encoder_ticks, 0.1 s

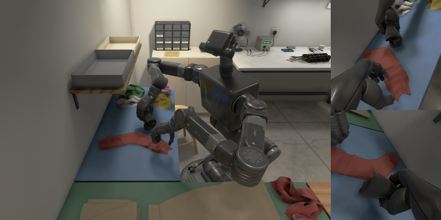R joints 99 55 -84 135 -121 80 -112, 438 -151 863, -1 0 -100, 97 22 -1, 15, tips 16 34 123, 21 64 125, 4 63 125, -13 61 122, -28 61 109. L joints 100 48 -86 129 74 -59 31, 418 64 866, 1 -2 -100, -59 81 -2, 42, tips 15 -18 124, 21 -75 125, 4 -75 125, -12 -76 122, -28 -78 109. Torso joints 171. Base. Camera 702 760 1538, -32 -77 -55, -92 39 0
3169,2678,1097,3581,669,2953,778,15,16,34,123,21,64,125,4,63,125,-13,61,122,-28,61,109,3190,2599,1069,3513,2885,1373,2404,42,15,-18,124,21,-75,125,4,-75,125,-12,-76,122,-28,-78,109,171,0,0,2048

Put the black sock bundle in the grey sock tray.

3208,2655,1114,3578,730,2996,792,0,16,43,121,21,58,123,4,61,124,-13,60,122,-28,61,109,3188,2599,1068,3513,2883,1374,2404,42,15,-18,124,21,-75,125,4,-76,125,-12,-77,122,-28,-78,109,172,0,0,2048
